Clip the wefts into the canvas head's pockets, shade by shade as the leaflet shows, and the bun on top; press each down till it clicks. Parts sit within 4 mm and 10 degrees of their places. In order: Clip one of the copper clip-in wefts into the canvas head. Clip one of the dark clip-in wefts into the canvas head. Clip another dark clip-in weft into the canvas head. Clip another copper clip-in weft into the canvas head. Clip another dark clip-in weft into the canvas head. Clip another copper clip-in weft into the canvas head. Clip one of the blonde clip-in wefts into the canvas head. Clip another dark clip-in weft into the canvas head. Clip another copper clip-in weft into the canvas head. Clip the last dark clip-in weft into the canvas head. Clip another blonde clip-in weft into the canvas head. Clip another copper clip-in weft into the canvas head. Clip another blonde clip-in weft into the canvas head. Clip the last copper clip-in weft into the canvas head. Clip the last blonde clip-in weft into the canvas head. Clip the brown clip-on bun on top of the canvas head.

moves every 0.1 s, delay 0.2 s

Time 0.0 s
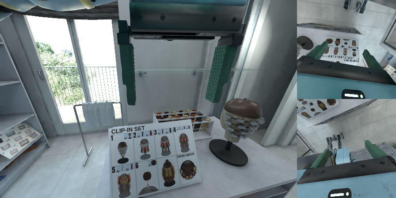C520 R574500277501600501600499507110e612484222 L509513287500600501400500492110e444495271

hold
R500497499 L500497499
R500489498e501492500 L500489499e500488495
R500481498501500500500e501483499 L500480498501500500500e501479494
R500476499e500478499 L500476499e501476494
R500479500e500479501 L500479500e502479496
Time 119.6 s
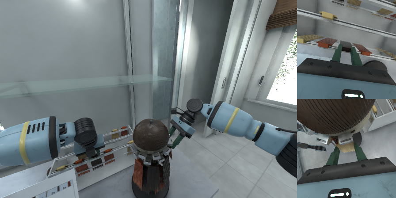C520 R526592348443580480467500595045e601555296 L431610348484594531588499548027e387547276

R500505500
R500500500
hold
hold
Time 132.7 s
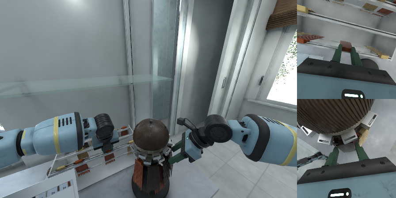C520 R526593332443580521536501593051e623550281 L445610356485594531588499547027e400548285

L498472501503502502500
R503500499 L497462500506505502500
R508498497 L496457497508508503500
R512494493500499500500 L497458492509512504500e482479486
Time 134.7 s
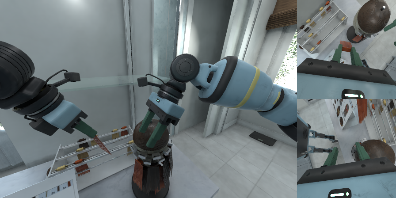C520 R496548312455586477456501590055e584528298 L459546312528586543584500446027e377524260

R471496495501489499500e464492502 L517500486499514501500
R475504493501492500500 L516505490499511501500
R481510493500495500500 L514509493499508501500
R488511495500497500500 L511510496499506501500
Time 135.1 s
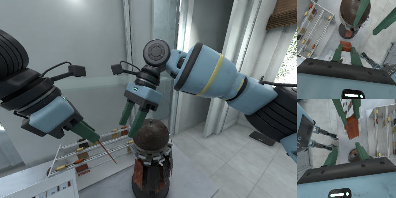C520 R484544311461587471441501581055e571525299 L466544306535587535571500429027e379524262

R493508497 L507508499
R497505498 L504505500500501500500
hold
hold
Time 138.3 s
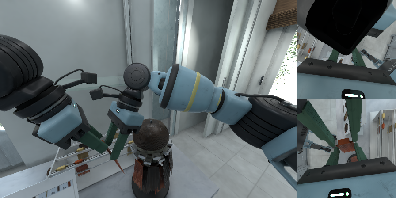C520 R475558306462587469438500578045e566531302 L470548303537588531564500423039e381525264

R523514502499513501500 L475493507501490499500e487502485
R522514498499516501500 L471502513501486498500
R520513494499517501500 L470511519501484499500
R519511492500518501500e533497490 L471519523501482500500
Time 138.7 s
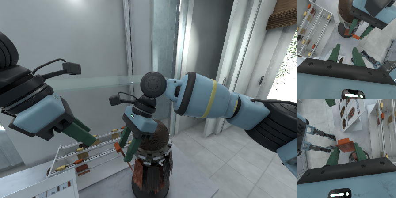C520 R485564308457587476451500587045e582535301 L460543305534586537573500432039e375525257

R517509492500519500500 L473525526501482500500
R515508493500519500500 L475531529500482500500
R514507494500518499500 L475535531500482500500
R513506496500518498500 L476537531501483500500e497512501
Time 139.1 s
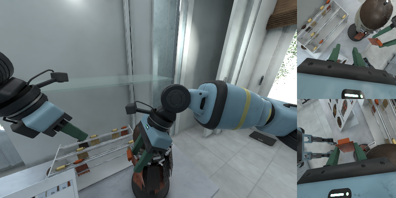C520 R493568305451586489478500597045e595533296 L448552315525586545588499453039e371531255

R513506498500518496500 L476538531502483500500
R513507500499519496500 L475536531502483500500
R515510503499519497500 L473535532503483500500
R516512504500518499500 L472531532503483500500
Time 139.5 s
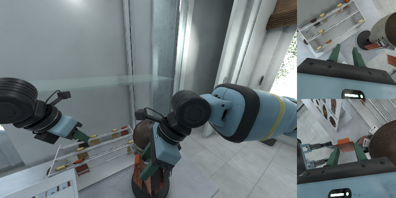C520 R498571304452588501501500600045e600530293 L439566327514585550597499474039e370535256

R517513503500519500500e514496491 L470527532503482500500
R517512502501519501500e514495490 L469522532502482500500
R516512502501518502500 L468518531501482500500
R516513502501518502500 L469517531500482500500
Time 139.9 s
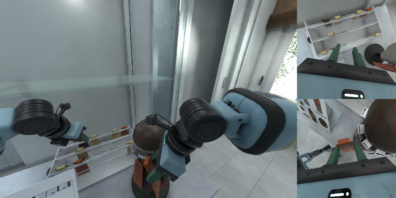C520 R505576305456589514530500595045e605529290 L426580341501584555600499500039e371541258

R516512503501519502500 L471516532499483500500e513503517
R515512503502519503500 L472519532498483500500e515504518
R514512504502518503500 L474521531498484499500e517507520
R513512505503518503500 L478523528498488499500e517508519
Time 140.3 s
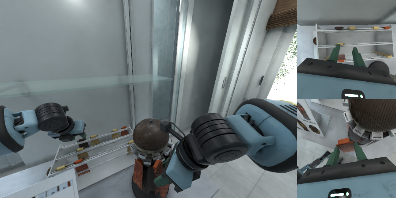C520 R512581306459587527555500583045e611529287 L412588355486584552596499527039e375544264

R511511506503518503500 L483523524499491500500
R509509508503516503500 L488520519499494500500
R506508510503513502500 L492517513
R502507511503511502500 L495513509500499500500
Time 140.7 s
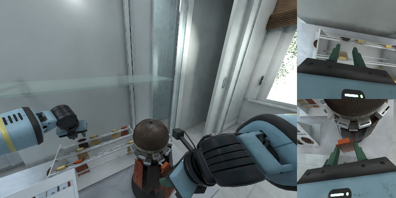C520 R517587308464584542576500565045e613531286 L402598367478586546589499545039e382548272

R499505513503509502500 L497509506
R498503512502506501500 L499505504
R498502510501503500500
R498501506501502500500
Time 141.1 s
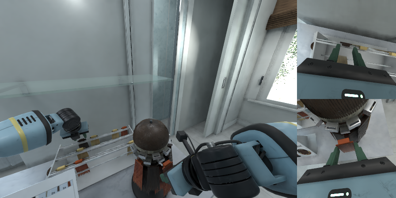C520 R519590313469580551586501551045e611534288 L399604372476586545588499548039e385551275

R499500502
hold
hold
hold
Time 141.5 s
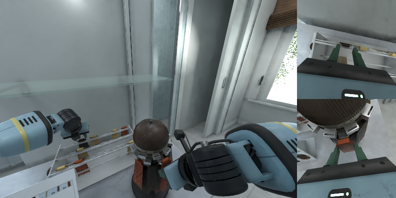C520 R518590316471580553588500548045e609535289 L399604372476586545588499547039e386551276

hold
R499500501 L500501500
R498501503 L499503501
R497501504 L498505502
R497500505e498496501 L498505502
R497500505 L498504502
R497500505 L499504501
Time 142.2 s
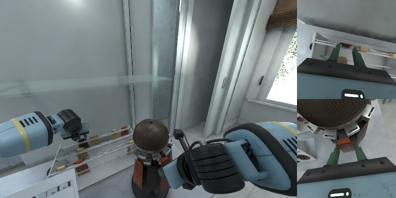C520 R517590317471580553588500548045e609535290 L399605372476586545588499547039e386552276

R498500504 L499505502
R498499504 L499505502
R498500504 L499505502
R498500503 L499505502
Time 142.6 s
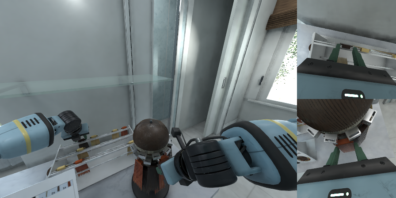C520 R516590319471580553588500548045e607534290 L398608373476586545588499547039e386553276

R499501501 L499505503
L499504503
R500502500 L499503502
R500503500
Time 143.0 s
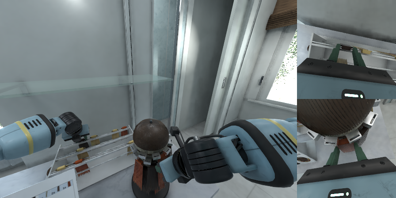C520 R515590320471580553588500548045e607534291 L397610374476586545588499547039e387554277

R500503500 L500500500500500500476
R500502500
R500503500 L500500500
R500504500
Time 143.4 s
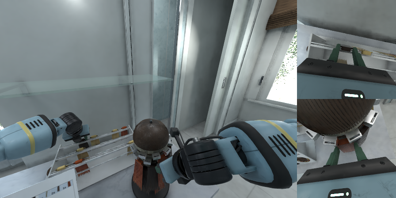C520 R515592320471580553588500548045e607535291 L397610375476586545588499547032e388554277

R500504500
R500504500
R500505500
R500500500
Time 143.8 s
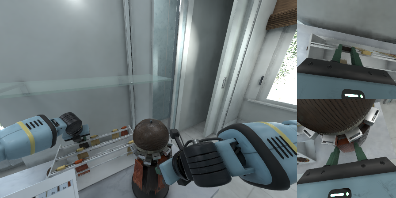C520 R515593320471580553588500548045e607536291 L397610375476586545588499547027e388554277

hold
hold
hold
hold
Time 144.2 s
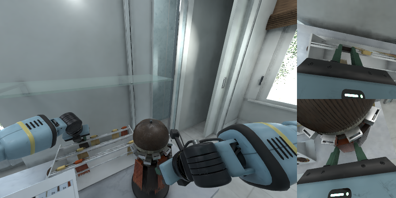C520 R515593320471580553588501548045e607536291 L397610375476586545588499547027e388554277

hold
R500499500500500500514
R500499500500500500506
R501500499 L500499500
R503499495 L500494500
R505498490500499500500 L500488500
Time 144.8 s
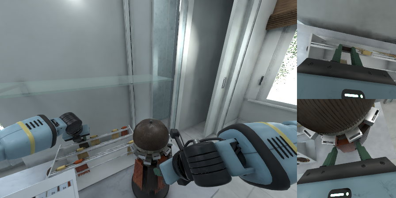C520 R515593320470580553588501548053e607536291 L397610375476586545588499547027e388554277

R506493485499496499500 L500478500502501501500
R506488483498493499500 L500470501505502503500
R502483484498490499500 L501464498509504504500
R499481487497486498503 L504461494512506505500
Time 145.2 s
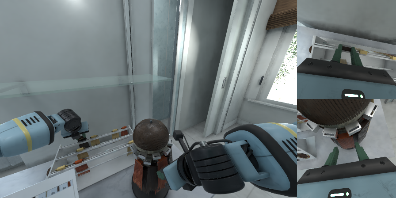C520 R517591315469580551586500551051e609535289 L397603375476585547589499547027e387552277

R494477491497483497500 L507461489513508506500
R490476495497482497500e501486495 L510465484513510505500e478489476
R487477498498482498500e497488498 L514471480512511504500e478491474
R485478500498481498500e494491501 L517476476510511503500
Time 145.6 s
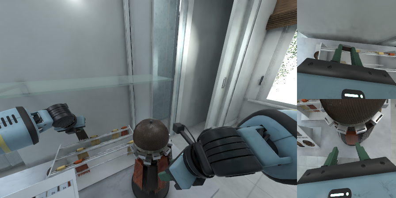C520 R516582310462583540572500569054e614531285 L400587371475573564593499537027e379547270

R484479501498481498500 L524480469507513502500
R484478502499481499500 L529480463506515501500
R483480501500481499500 L533482460503515501500
R482481501500481499500 L535483459501516500500
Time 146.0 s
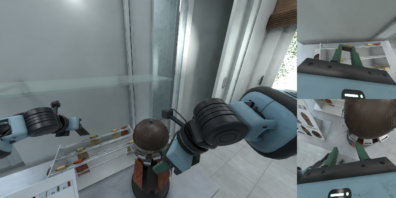C520 R509571310454585524547501588054e610526286 L410575357487561578599499517027e368544255

R481482501500481499500 L535483460498517500500
R481483501500481500500 L535481460496517500500
R481484499500481501500e483499509 L535478461494517500500e497486489
R482484498500481502500 L534476463493518500500
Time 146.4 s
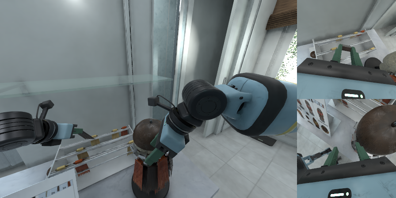C520 R502563310451586512523500597054e605526289 L424568341504561579600500495027e365543248

R485482497500481502500 L532474465493518501500
R487482498500481503500 L530474467493518502500
R488481501500481503500 L529475469493518502500
R490481503500482502500 L528476471493518502500
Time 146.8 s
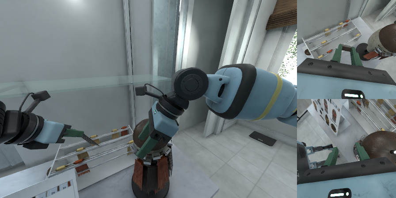C520 R495556309447585497494501600054e597527294 L438558325522568570595500470027e364538245

R489482503500482501500 L528477472493519503500
R488483503500481500500e473496507 L529480473493519504500e510482510
R486487502500481500500e471496506 L530486476494517504500
R485491501500483501500e472500506 L530491479495516504500
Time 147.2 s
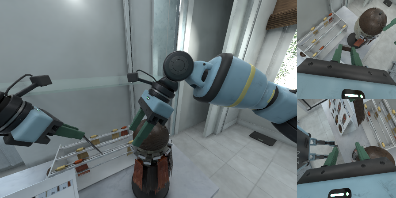C520 R490548310448583481467500594054e588528297 L450548312536575555584500445027e366532246

R484497499499485501500e472503506 L529498484495514503500
R484502498500487500500e475502504 L527503489496511503500
R484508496500490500500 L524508493497509503500
R486510494500493500500 L519510497498507502500
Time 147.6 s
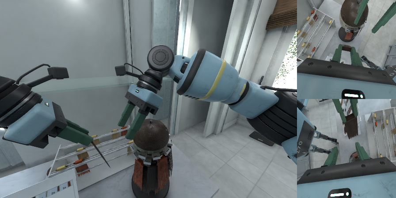C520 R484545311454583468444501583054e576528300 L463545304542581541570500428027e372526253

R490510495 L513509500
R494507496500499500500 L507506501499501500500
L502503500
hold
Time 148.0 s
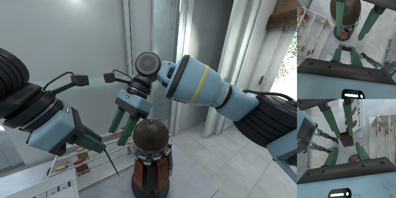C520 R478549309457583464437501578054e569530301 L470549303543583535564500423027e377524259

L500500500
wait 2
R496505498
R492511495
R492513494
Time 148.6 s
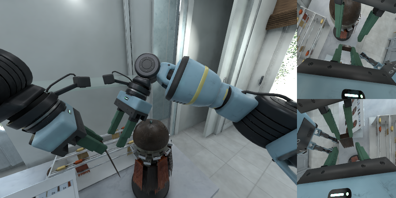C520 R478549308457583464437501578054e568531302 L470550303543583535564499423027e377525260

R493513494
R494511495
R495509496
R497507497e500500500
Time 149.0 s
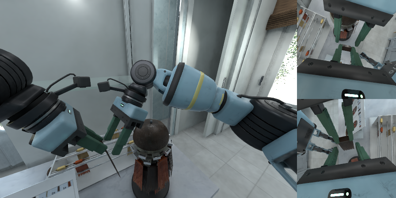C520 R475555306457583464437501578054e567534302 L470550303543583535564499423027e377525260

R498505498
R499502499
hold
hold
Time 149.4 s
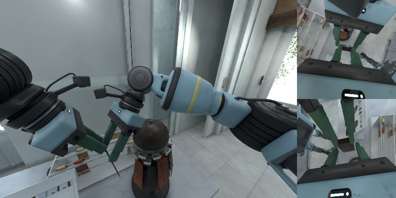C520 R473557305457583464437501578054e567533302 L470549303543583535564499423027e377525260

R500500500500500500479
hold
hold
hold
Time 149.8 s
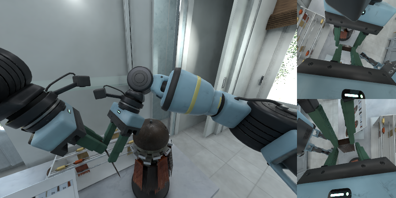C520 R473557305457583464437501578047e567533302 L470549303543583535564499423027e377524260

hold
hold
L500500500500500500515
L500500500500500500512
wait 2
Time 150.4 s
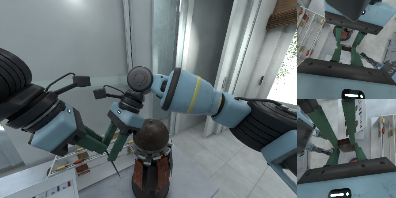C520 R473557305457583464437501578045e567533302 L470549303543583535564499423036e377524260

R502501502 L499498499
R506504505500501500500 L496493497
R512508508500504500500 L490489497500498500500
R516513510500508500500 L482487499500494500500
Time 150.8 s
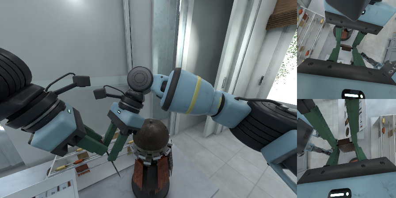C520 R473557305457583464437501578045e567534302 L470549303543583535564499423039e377524260

R517516508500513499500 L476490503500490500500
R516516505500518500500 L472497508501487500500e489501484
R512514501500522501500 L469507514501485500500e488505484
R509513497499524501500e529496493 L468518520501482500500e489510488
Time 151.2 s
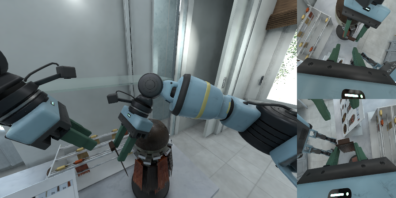C520 R480563309452583471450501586045e579537302 L462544303539583539571499430039e373525253

R505512495499523502500e524493492 L470528525501481500500e490514492
R503511495499522503500 L471535529501482499500e492516495
R502511495499521503500 L472538530502482499500
R502509496500520503500 L472538531502482500500
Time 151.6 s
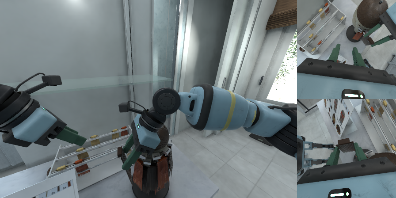C520 R483569307443582489483501598045e590534299 L448553313528582549587500451039e368530249

R502510498500520503500 L472537530502482500500
R503509500500519503500 L472534528502481500500
R503509501500519502500 L474529525501481500500
R504510501501519502500 L475524523500481500500
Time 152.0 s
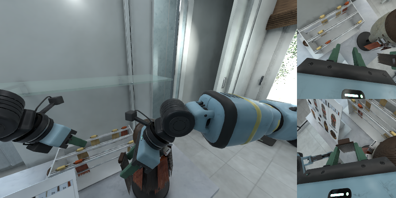C520 R484574306439579507513501599045e594531296 L436570326514581557597499477039e367537250

R504511501501519502500 L476521521499481500500e505501509
R505510503501520502500 L478518519498481501500e507499512
R506511503501521501500 L480517518497481500500
R507511503500522500500 L480519519497481500500
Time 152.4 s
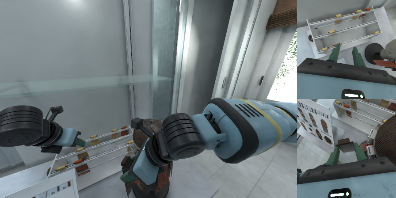C520 R486577307440577523537501593045e595529295 L426579334500581558600499501039e368539253

R507512502500525500500e483497505 L480523519497482500500
R507512501499526499500e476494505 L482524520497483499500
R508512499498527498500 L483526520497486499500
R508510497498528498500 L485527520498489499500
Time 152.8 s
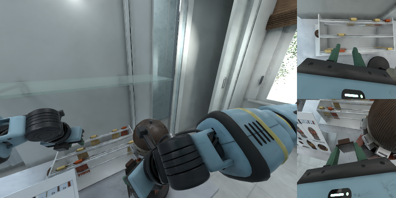C520 R489583308453576545570501572045e587527297 L416589344483585551595499532039e373542261

R507509495497529498500 L488525517499492500500
R507508494496529498500e466496504 L491521513500496500500
R508506495497528499500e470495502 L494516509500498500500
R508505497498527499500e473497501 L497510505
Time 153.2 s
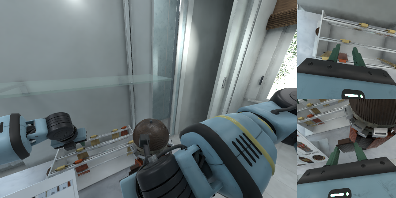C520 R492587307473579556591501542045e577526299 L411599351477586545589499546039e376545266

R508504501499524500500e478499500 L499505503
R508503506500521500500
R508502511501517500500 L500500500
R507502515501513500500
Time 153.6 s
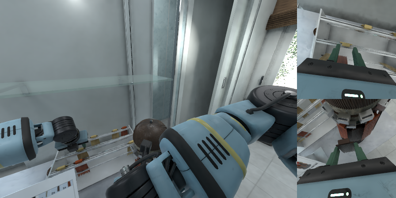C520 R495589306497581559600501503045e566525300 L409604354476586545588499547039e378547268

R506501515501509500500
R504501511501505500500
R502501506 L500500500
R501500503
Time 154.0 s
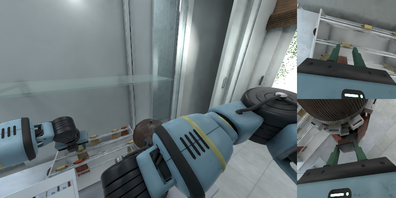C520 R498590311510580559598501482045e564526300 L409604354476586545588499547039e377547268

hold
hold
hold
hold
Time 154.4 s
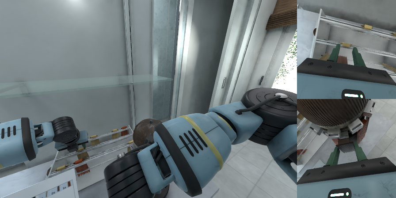C520 R499590313511580559598501481045e564527300 L409604354477586545588499547039e377547268

R500500501 L500501501
R500500503500500499500 L499503502
R500500505 L498505502
R501500505 L498505502
R501500505 L499504502
R501500505 L499504502
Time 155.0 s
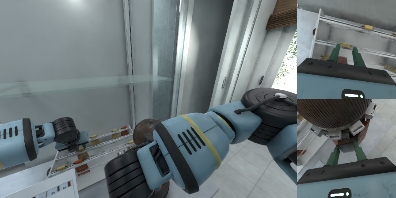C520 R499590315511580559598500481045e565527300 L408606355476586545588499547039e378548268

R501500505 L499505503
R501500505 L498505503
R501500505 L498504502
R501500503 L499504502
